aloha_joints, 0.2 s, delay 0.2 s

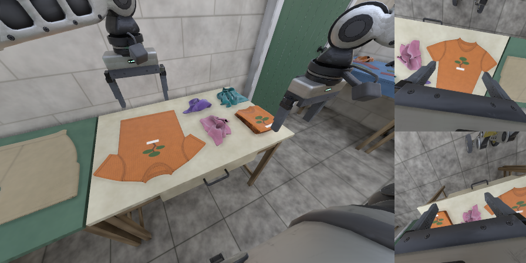R joints 19 115 -12 126 114 -83 28, 291 -376 1113, 0 0 -100, 0 100 0, 110. L joints 107 7 -91 67 106 -97 61, 490 -2 1151, 0 0 -100, 0 100 0, 110. Torso joints 475. Base. Head -20 44. Camera 118 -28 1351, 67 -25 -70, -34 -94 0
[1.876, 0.121, -1.593, 1.172, 1.847, -1.701, 1.067, 1.00, 0.331, 2.013, -0.214, 2.204, 1.995, -1.443, 0.484, 1.00, 0.475, 0.000, 0.000, 0.000, -0.350, 0.775]

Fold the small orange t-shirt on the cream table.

[1.877, 0.116, -1.593, 1.170, 1.847, -1.702, 1.069, 1.00, 0.346, 2.015, -0.228, 2.206, 1.995, -1.441, 0.479, 1.00, 0.475, 0.000, 0.000, 0.100, -0.350, 0.775]
